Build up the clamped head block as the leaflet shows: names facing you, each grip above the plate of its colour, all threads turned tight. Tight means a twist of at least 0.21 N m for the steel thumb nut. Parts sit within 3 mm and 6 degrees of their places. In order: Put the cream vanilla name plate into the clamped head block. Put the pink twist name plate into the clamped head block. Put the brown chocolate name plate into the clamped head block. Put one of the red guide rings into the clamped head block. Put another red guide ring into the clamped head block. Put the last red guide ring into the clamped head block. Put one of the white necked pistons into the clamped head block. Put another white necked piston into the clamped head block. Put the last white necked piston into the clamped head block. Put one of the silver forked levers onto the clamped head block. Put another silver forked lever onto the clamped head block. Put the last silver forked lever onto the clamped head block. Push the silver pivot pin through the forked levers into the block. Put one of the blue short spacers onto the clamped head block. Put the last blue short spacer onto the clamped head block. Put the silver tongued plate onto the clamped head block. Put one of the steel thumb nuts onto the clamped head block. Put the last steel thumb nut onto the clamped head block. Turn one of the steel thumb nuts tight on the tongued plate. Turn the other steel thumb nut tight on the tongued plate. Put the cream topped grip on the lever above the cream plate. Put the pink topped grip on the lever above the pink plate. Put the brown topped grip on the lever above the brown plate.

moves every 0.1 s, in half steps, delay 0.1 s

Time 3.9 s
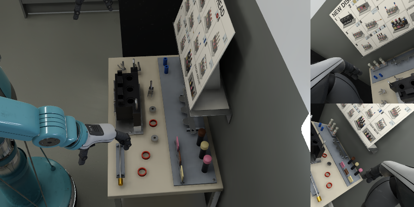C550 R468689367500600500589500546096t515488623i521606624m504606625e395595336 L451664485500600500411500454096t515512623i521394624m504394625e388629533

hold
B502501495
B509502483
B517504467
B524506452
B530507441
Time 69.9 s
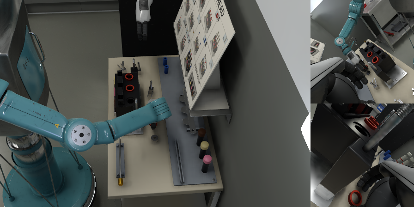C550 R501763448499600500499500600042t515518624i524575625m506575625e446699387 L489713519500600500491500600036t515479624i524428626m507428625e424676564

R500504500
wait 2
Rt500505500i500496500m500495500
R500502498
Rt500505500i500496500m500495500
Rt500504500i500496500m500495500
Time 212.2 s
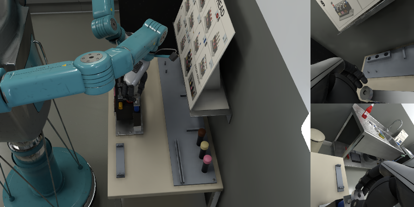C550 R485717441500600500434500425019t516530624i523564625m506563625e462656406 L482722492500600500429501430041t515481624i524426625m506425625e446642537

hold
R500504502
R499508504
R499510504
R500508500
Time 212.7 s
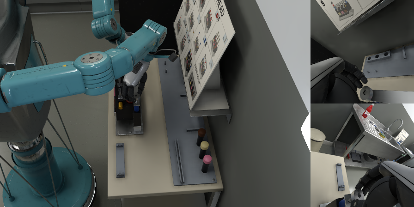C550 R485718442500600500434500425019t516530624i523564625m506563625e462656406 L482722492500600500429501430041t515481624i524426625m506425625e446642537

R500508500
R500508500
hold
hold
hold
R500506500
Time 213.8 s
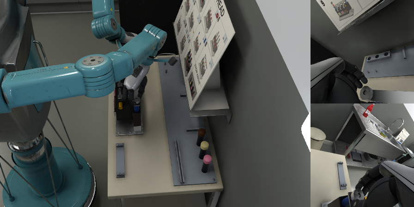C550 R485722441500600500434500425018t516530624i523565625m506563625e462659406 L482722492500600500429501430041t515481624i524426625m506425625e446642537

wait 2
Lt500495500i500505500m500505500
hold
Li500505500m500505500
Lt500496500i500505500m500505500
Lt500497500i500505500m500505500
Lt500497500i500505500m500505500
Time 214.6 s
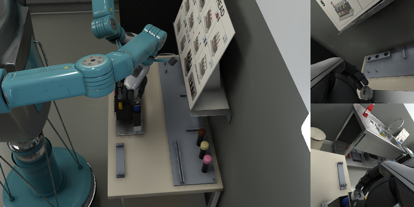C550 R485722441500600500434500425018t515530624i523565625m506563625e462659406 L482722492500600500429501430030t515476624i524431625m506431625e446642537

Lt500496500i500506500m500505500
Li500506500m500501500
Lt500501500i500501500m500501500
R500502500 Lt500492498i499504498m500505498
Lt501483495i498508496m499509496
Lt502480494i498510496m499510496
R500502500500526500500 L500500500500526500500t502481494i498511497m499510496
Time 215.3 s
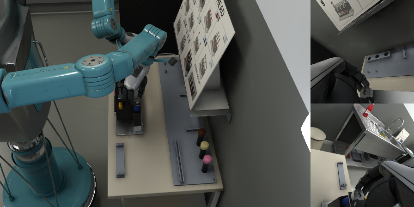C550 R485722441500600500434500425018t515530624i523565625m506563625e462659406 L482722492500600500429501430021t515472624i524437625m506436625e446642537

R500502500500570500500 L500500500500570500500t502481494e473482553
R500502502500602500500e505516470 L500500500500600500500i499512497
R500502502500612500500 L500500500500610500500t501479493m500509496
R500502500500612500500e506506426 L498500500500612500500t501478493i498512496e445514593
R498502500502610502500 L498500500500612500500
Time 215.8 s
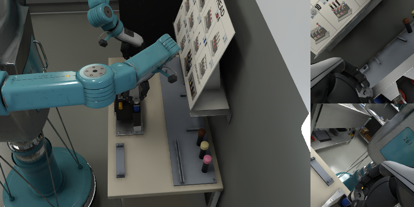C550 R486723441501600499401501490018t514530624i523564625m506562625e463662400 L482722492500600501400500497019t516471624i524437626m505438625e438640551

R498500500502598502500e498498409 L500500500500598502500
R498500500502572502500 L500500500500570502500
R498500502502550500500 L500500500498550500500
R500500502500542500500 L500500500498544500500
R500500502500542500500 L500500500500542500500
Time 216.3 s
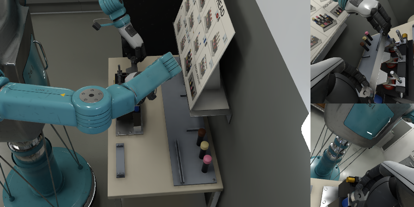C550 R486723441500600500418500557018t514529624i523563625m506562625e462662380 L482722492500600500422500563019t515471624i523437625m505438625e430638561

R498500502502542500500e490490458 L500500500500542500500e501496496
R498500502502544500500 L502500500500544498500e499542522
R500500502500546500500 L502500500500548500500
R500500502500548500500 L502498500502548500500
R500500502500548500500t505524492 L500498500500548500500
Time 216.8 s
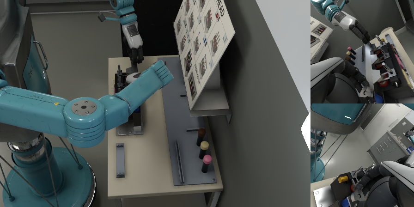C550 R485723441500600500448500585018t513529624i523563625m506562625e460660369 L482722492500600500453500589019t516472624i523437625m505438625e430643563

R500500502500556500500e482474461 L502500500500558500500
R500500500500574500500 L502500500500576500500
R500500500500584498500 L500498500500586500500
R498500502500564500500e484444485 L500498500500566500500
R498500502502538500500 L500498500500542500500e522510473
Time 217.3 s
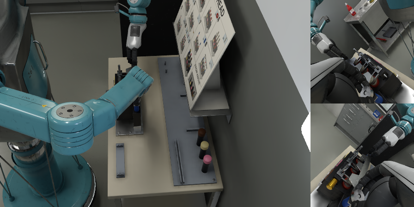C550 R486723441500600499502501600018t514529624i523563625m506562625e455651359 L482722492501600500507500600019t516472624i523437625m506438625e435657561

R498500502500528500500 L500498500500530500500
R498500502500524500500 L500498498500526500500t499478493m500508497
R500500502500524500500 L500498498500524500500
R500500502500524500500e497446534 L500498498502526500500
R497500504500524500500 L500498500502526500500
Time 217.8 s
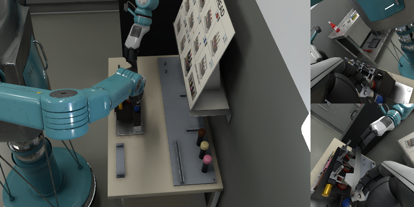C550 R486723441499600500533500594018t513529624i523563625m506562625e453641361 L482722492501600499538500592019t516472624i523437625m506438625e439659556

R500500502498524498500t507524492e492428562 L500498500502526500500
R498500502498526500500e493448547 L500498500500528500500
R496502501498534502500 L500498498500536500500
R496502501500544502500 L500498498502546500500e523500457
R498500502500552500500 L500498498502552498500
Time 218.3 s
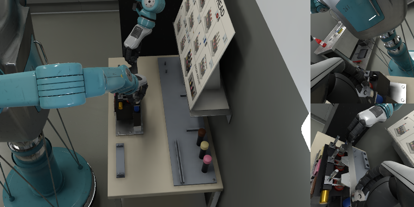C550 R485723441499600500557501582018t513529624i523563625m506562625e452629369 L482722492500600499563500578019t516471624i523437625m506438625e443661550

R498500502500552498500 L500498498502552498500
R498500502498568498500 L500500500502568500500
R500500502498592500500 L500500498502592500500e529498418
R500500502500608500500 L500500498502610500500
R499500504498614498500 L500498498502614498500
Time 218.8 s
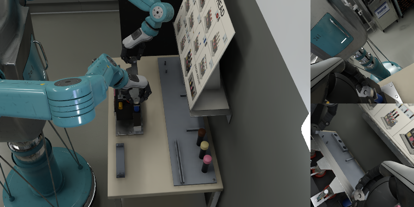C550 R486723441499600500592501538018t514530624i523564625m506563625e456639368 L482722492501600500595500532019t516471624i523437625m506438625e449661535

R499500504498614500500e525514601 L500498498502614500500t498479493i498513496e511486441
R499500504498612500500 L500498498502614500500
R497500504498584500500 L500498498502586500500
R497500504498540500500 L500498498502542498500
R500500502498510500500t507522492m500489495 L500498498502512498500
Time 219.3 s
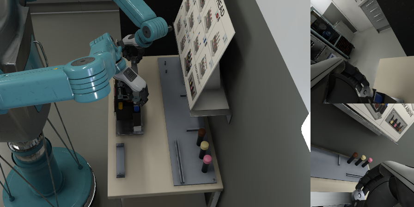C550 R485723441499600501582501443018t514530624i523564625m506563625e461644389 L482722492500600499579500438019t515471624i523436626m506437625e452658522

hold
Rt506521493 Lt500481493
Rt502510497i499494498m500495498 Lt500491497i499506498m500504498
R502498502500496500500t499500500i499500500m499500500 L498500500500498500500t500501500i500499500m500500501
R502498502500492500500t499499500i500501500m500501500 L498500500500492500500m500499500
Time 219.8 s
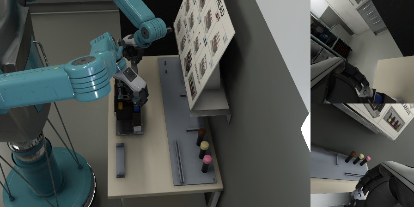C550 R485723441499600500581501442019t516530624i523565625m507563625e461644390 L482722492500600500577500437020t515471624i524436626m506437625e452658522

R502498502498488500500t499498500i500501500m500502500 L498502500502488498500t500501500i500498500m500498500
R502498500498460500500t500498500i500502500m500502500e496486477 L498502502502462498500t500502500i500498500m500498499e499506506
R502500500500422500500t500497500i500503500m500503500 L500500502500422500500t500503500i500497500m500497500
R500500500500398500500t500494500i500506500m500507500e483484414 L502500502500396500500t500507500i500494500m500493500e495512532
R500500500500390500500i500504500m500507500 L500500502500390500500
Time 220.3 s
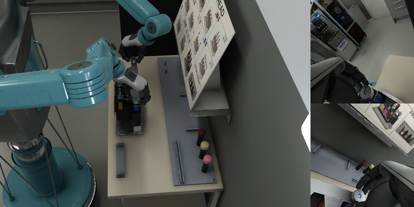C550 R485723441499600500598501479026t515526624i523569625m506567625e460642383 L482722492501600500596499473027t514475624i524432626m506433625e452660524

R500498498500388500500m500504500e472494409 L500500502500388500500t501503500
R500498498502388500500e469488424 L500500502498388500500
R500498498502406498500 L500498502498408500500m501500500
R502498498502434498500i501500500 L500498502498436502500
R504500499500454500500 L500500500498456502500e482494540
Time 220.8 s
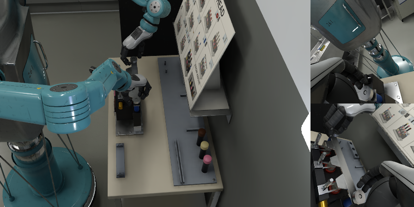C550 R485722441500600500575500567035t515522624i523572625m506572625e454639363 L482722492501600501579499561036t515479624i524428626m506428625e447661541

R502500498500462500500e494470513 L500502500498462500500
R500500500500462500500 L500500500500462500500
R502500500500462500500e497472520 L498498500500462500500
R504500501500464500500e503516492 L500500500498462500500
R502500500500462500500 L500502502498462500500
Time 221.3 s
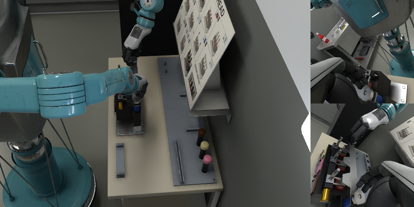C550 R486722441500600500546500589035t515522624i524572625m506572625e452632366 L481722492500600500551499586036t515479624i524428626m507428625e442660550

R500500498500458500500 L500500500500460500500
R500500498500458500500 L500498500500460500500
R500500500500458500500 L500500500500460500500
R500500500500450500500 L500500502500452500500e473480532
R500502500500430500500 L500500502500430500500
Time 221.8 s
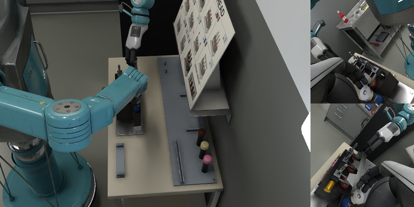C550 R486722441500600499510501600035t515522624i524572625m506572625e454648359 L482723492500600501516499599036t515479624i524428626m507428625e437659559

R500502500502416500500e523552536 L500500500500416498500e464452533
R500500502502424500500 L500500500498426500500
R500498500500440498500 L500498500498442500500
R500500500500450498500 L500500498498452500500e493446491
R500502500500454500500 L498500498498454500500
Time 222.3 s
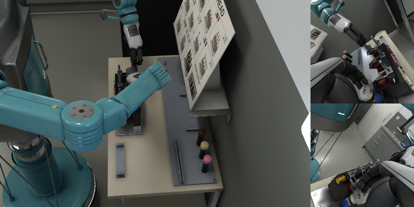C550 R486722441500600500449499586035t515522624i524572625m506572625e459660366 L482723492501600501455500589036t515479624i524428626m507428625e430648565

R500502500498454500500 L498500500500454502500e499450482
R500502500498452500500 L498500500500452502500e498490498
R500500500498452500500 L500500500500450500500e498528514
R500500500500450500500 L502498500500448498500e499546520
R500500500500448500500 L502498500500446498500
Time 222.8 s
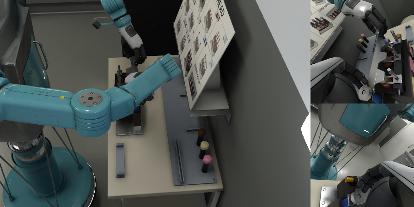C550 R485722441499600500417499555035t515522624i524572625m506572625e462662378 L481723492500600501421500562036t515479624i524428626m507428625e429641563

R500500500498430498500 L502500500500428500500
R500502500498406498500e504498590 L502500500498404500500e535544473
R502500502500392500500 L502500500498392498500
R502500502500390500500e495490582 L500500500500388500500e557518424
R500500500498390498500 L500500498500388500500e559498410
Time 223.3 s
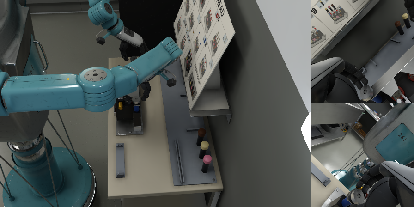C550 R486722442499600501402499480035t515522624i524572625m506572625e463663398 L482723493500600499401500487036t515479624i524428626m507428625e436652559

R500500498498390498500 L498500498502390500500
R500500500498424500500 L498502498502424500500e532502436
R500500500500470500500
L500500500502494500500
hold
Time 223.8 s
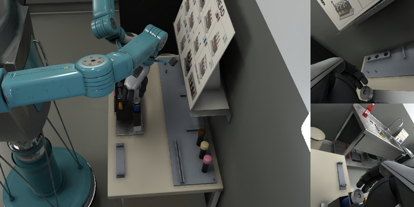C550 R486722441499600500434500425035t515522624i524572625m506572625e462659407 L482722492501600500429501430036t515479624i524428626m507428625e446652542

Rt500502500i500499500m500498500 Lt500499501i500503500m500502500
Rt500505500i500496500m500495500 Lt500496501i500506500m500505500
Lt500495500i500507500
Rt500504500i500496500m500495500 Lt500494500i500507500m500505500
Rt500504500i500496500m500495500 Lt500494500i500507500m500505500
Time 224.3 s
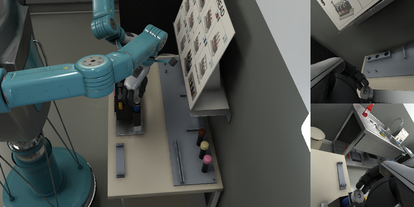C550 R486722441499600500433500425027t515526624i524568625m506568625e462659406 L482722492501600500429501430027t515475625i524434626m507433625e446652541

Rt500504500i500496500m500495500 Lt500495500i500502499m500505500
Rt500499500i500496500m500495500 Lt500499500m500505500
Ri500495500m501500500 Lt500492498i499507498m499503499
Rt501504499i499499500m500498499 Lt501484495i499512497m499507497
Rt501514497i499495498m500494497 Lt502477492i498515496m499510495
Rt502519495i498493497m499492496 Lt502481494i498512497m500508496
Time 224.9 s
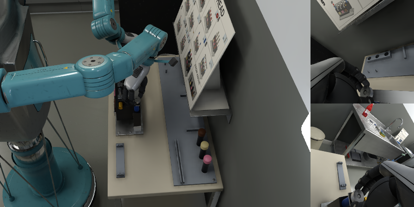C550 R485722441499600500433500425022t515527624i524564626m506564625e462659406 L482722492501600500429501430019t515471624i525437626m506436626e446652541

Rt502517496 Li497512496m500508496
R500500500500502500500i499492498m500492497 L500500500500502500500t502481494
R500500500500536500500 L500500500500538500500i498513496
R500500500500582500500 L500500500500582502500t502480493i498513496
R500500500498608500500e508514463 L500500500500606502500t502479492m500509496e450488585
R500500500500612500500t502518494i498491497m499491496 L498500500500612500500t503477492i497514495
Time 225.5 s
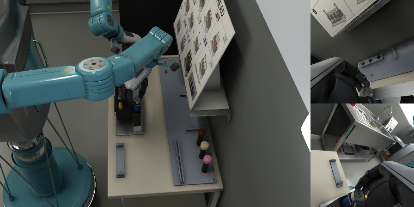C550 R486722441500600500415500447019t515529624i524564625m507563625e462662405 L482723492500600500412500453018t515471624i525437626m506437625e443651548

R500500500500610500500t502520493i498490497m499490496 L498500500500612500500e439490581
R500500500500608502500t503522492i498489496m499489495 L498500500500610500500t502478492
R500500500502594502500e496498412 L498500500500594500500e462474533
R500498500502574500500 L498500500498572502500
R498498500500560500500m500490496 L498500500498560502500
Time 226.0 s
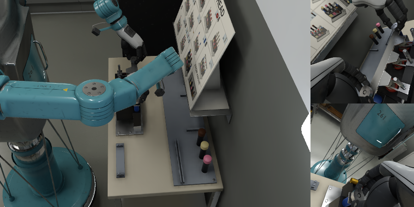C550 R486723441500600500409500541018t515530624i524563625m506562625e463663385 L482723492501600501412500547018t515470624i525437626m506436625e430648565

R498498500500556500500 L500500500500556500500
R498498500502556500500e486488445 L500500500500556500500
R498498500502554500500 L500498500500556500500e503530507
R500498500500554500500 L500498500500556500500
R500498500500554500500 L500498500500556500500
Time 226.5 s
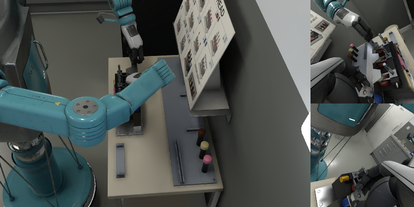C550 R486723441500600500443500582018t514529624i524563625m507563625e460660369 L482723492500600500448500585018t515470624i525438626m506437625e429647565

R498498500500564500500 L500500500502566498500
R500498500500580500500e477456456 L500500500500582498500
R500498500500584500500 L500498500500584500500
R500498500502564500500 L500498500500564500500
R498498502502544500500e492454501 L500498500500544500500
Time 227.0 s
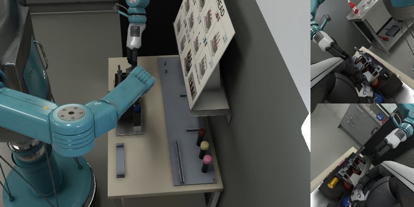C550 R486723441500600499503501600018t514529624i524563625m507562625e455651359 L482723492500600500510500600018t515470624i525438626m506437625e435659561

R498498502502534500500e494448513 L500498500500534500500t503478492
R500498502500532500500 L500498500500532498500
R500498502500534500500e495426546 L498498500502532498500
R500498502500534500500 L498498500502534500500e521498471
R498498502500534502500e492448537 L500498500500536500500
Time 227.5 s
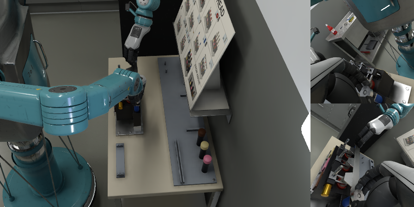C550 R486723441500600500538500593018t514529624i524563625m507562625e453636363 L482723492501600500544500590018t516471624i525438626m506437625e440662554

R496500501500538502500 L500498500500538500500
R498500502500544500500e507544469 L498498500502542500500
R500498502500546500500e510558465 L498498500502544498500
R500498502500546500500 L498498500500544498500
R500498502500556500500 L500498500500556500500
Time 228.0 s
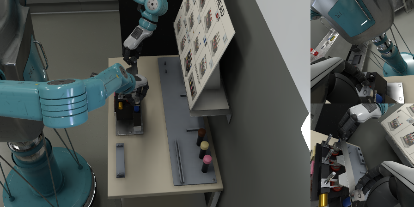C550 R486723441499600500568501573018t513530624i524563625m507563625e453637363 L482723492500600500573500568018t516471624i525438626m506437625e445662545

R500498502498582500500t506522492i498490497e521520534 L500498500502582500500
R500498502498604500500 L500498500502604498500e527490417
R500498502498614498500 L498498500502612498500
R500498502498616498500e529512600 L500498500502612498500
R502498502498616500500e521512600 L500498500502614500500
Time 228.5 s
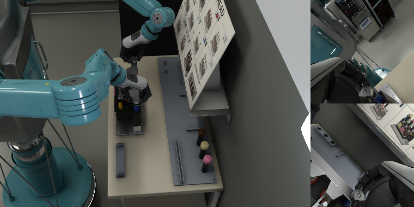C550 R485723441499600500600501505019t514530624i524564625m507563625e458642374 L482723492501600500600499497018t517471624i525438626m506438625e451662528

R500498502498598500500 L500498500502596500500
R500498502498554500500 L500498500502554500500
hold
R500498502500504500500 L500498500500502498500
hold
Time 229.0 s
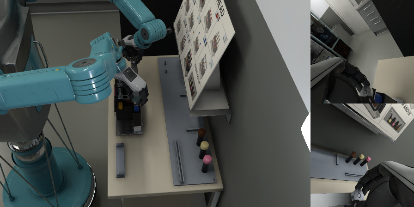C550 R485723441500600500582500443019t515530624i524563625m507563625e462645389 L482723492500600500577500437018t517471624i525438626m506438625e452660522

hold
Lt500478492
hold
L500496502
hold
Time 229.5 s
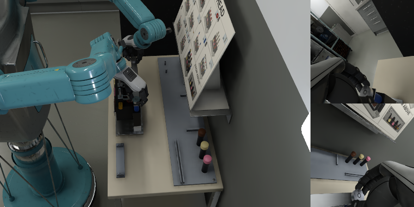C550 R485723441500600500581500442019t515530624i524564625m507563625e462645389 L482723492501600500577500437018t516471624i525438626m506437625e452659522

hold
R502498502500498500500t502514496i499494498m499493497 L500496500500498500500t500486496i498509497m500505498
R502498502500496500500t500502500i500499500m500499500 L500498500500496500500t500498500i500501500m500501500
R502500502498492502500t500499500i500501500m500501500 L500498500500492500500t500501500i500499500m500499500
R502500502498480502500t500499500i500502500m501502500 L500498502500482500500t500501500i500499500m500499500
R502502500500446500500t500499500i500502500m500502500e494488459 L500500502498446500500t500501499i500498499m500498499e498504510
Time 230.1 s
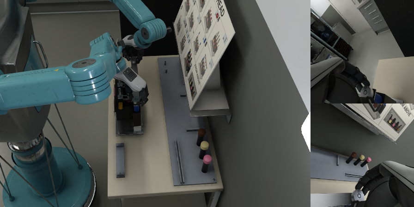C550 R486723441500600500583500445021t514528624i524564625m507564625e461645389 L482722492501600501579500439021t516472624i525436626m506436625e452660522

R500502500500410500500t501498500i500503500m500502500 L500500500498410500500t500502500i500498500m500498500
R498500500500392500500t501494500i500505500m500507500e478486407 L500500500500392500500t501506500i499492500m500493500
R498500500500388502500t501494500i500505500 L500500500500388500500t500506500i499493500e486510561
R500498498500388502500t500496500m500505500 L500500502498388500500t500503500
R500498498502394500500t500499500m500501500e470488431 L500498502498394500500e473498583
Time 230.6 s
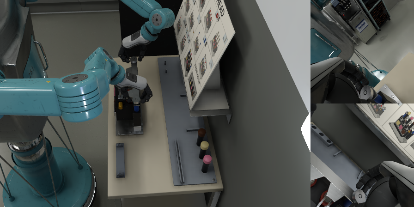C550 R485723442499600500598501519033t515523624i524570625m507571625e458642371 L482723492501600501599499512033t516478624i524430626m506430625e451662530

R500500498502418500500 L498500500498418502500t499499500
R502498498502446500500 L500500500498444500500
R502500500500460500500 L500502500498460500500
R500502500500462500500e495462521 L500500500498462500500
R500502498500462500500 L500500500498462500500
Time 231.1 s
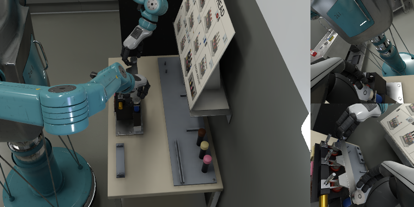C550 R485723441500600500564501577035t515521624i524571625m507572625e453638362 L482722492501600501569499572035t515478624i524428625m506429625e444662547

R504498499500464500500e498480514 L500500502500462500500e481492533
R504498501500462500500 L500500500500462500500
R502500500500460500500 L500500498498462500500
R500500498500458500500 L500500500498460500500
R500500500500458500500 L500498502500460500500
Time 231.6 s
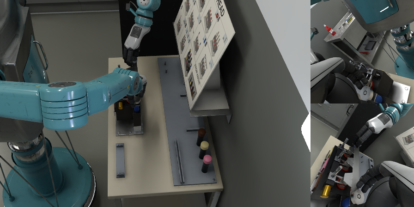C550 R486723441500600500534501594035t515521624i524571625m507572625e453639362 L482723492501600500539499592035t515478624i524428625m506428625e439661555

R500500500500458500500 L500498502500460500500e480484525
R500502498500444500500 L500500500500444500500
R500502500500420500500 L500502500500420500500e464466539
R498500502502414500500 L500500500498414500500e467448529
R500498502502426500500 L500498500498428500500
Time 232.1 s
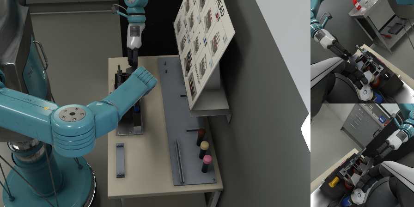C550 R486723441499600499483501599035t515521624i524571625m507572625e456656361 L482723492500600501489499599035t515478624i524428625m506428625e432656564

R500500500500440498500 L498498500498442500500
R500502500500446498500 L498500500498446500500
R500502500500446500500e516506553 L498500500500444500500e495470495
R500500500498442500500 L498500498500442502500e497504506
R500500500498440500500 L500500500498440500500
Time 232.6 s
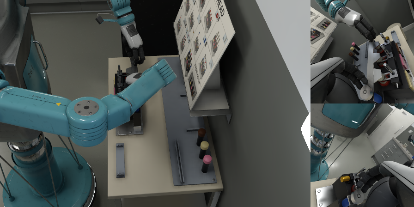C550 R486723441499600501431499573035t515521624i524571625m507572625e461662373 L481723492500600501437500577035t515478624i524428625m506428625e429644564

R500500502498440500500 L502500500500438498500
R502502500500428498500 L502500500500426500500
R502502498500406498500e506500590 L502498498500406500500
R500500500498394498500 L502498498498392498500e552510441
R500498502498390498500 L502500500500388498500
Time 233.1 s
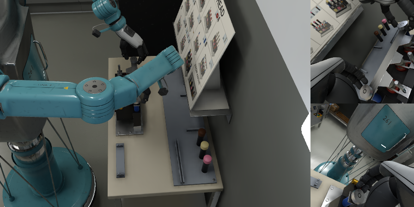C550 R486723441499600501401499514035t515521624i524571625m507572625e463663392 L481723492499600501402499522035t515478624i524428625m506428625e432649562

R500500500498388500500 L500500500500388500500e558508414
R500502498498388500500 L500502498500388500500
R502500500498416498500 L500500498502416500500
R502500500500460498500 L498500500502460500500
hold
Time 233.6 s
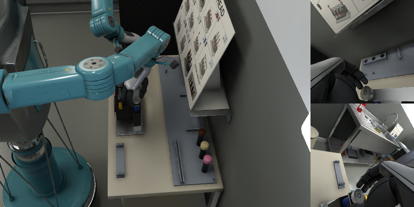C550 R486723441499600500431499428035t515521624i524571625m507572625e462661406 L482722492501600500426500433035t515478624i524428625m506428625e446653543

hold
hold
R500500500
hold
L500502498
hold
